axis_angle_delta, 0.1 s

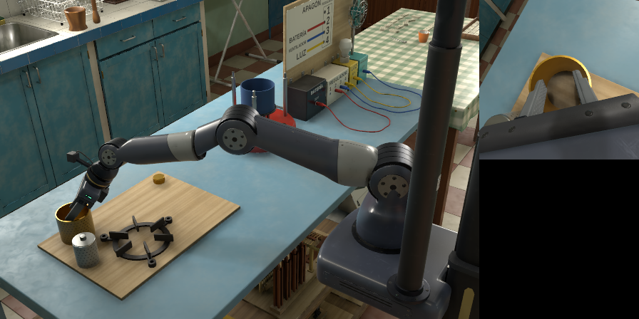R 791 371 89, 49 40 -77, 63 -77 0, 45. Base. Camera -332 1063 970, 53 -67 -51, -80 -60 -4

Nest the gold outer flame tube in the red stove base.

position: 0.0 0.0 0.1; gripper: 6.5
base: 0.0 0.0 0.0
